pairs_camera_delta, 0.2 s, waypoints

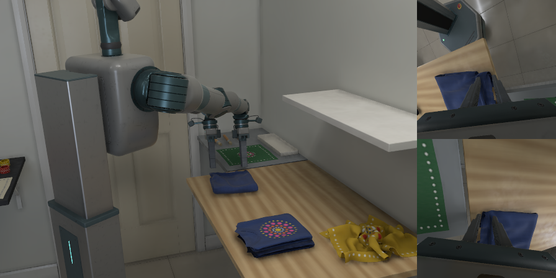R 161 114 2003, 7 100 3, 6 2 -100, 34. L 19 118 1991, 7 100 2, -7 -2 100, 34. Base. Camera 764, -5 -95 -30

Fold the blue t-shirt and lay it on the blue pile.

R: position x=+2 y=-5 z=-7 rotation rx=+1.2 ry=+0.0 rz=+0.0 grip=+1 | L: position x=+1 y=-4 z=-8 rotation rx=+1.4 ry=-0.2 rz=+0.3 | base forward=+0 left=+0 turn_left=+0.0
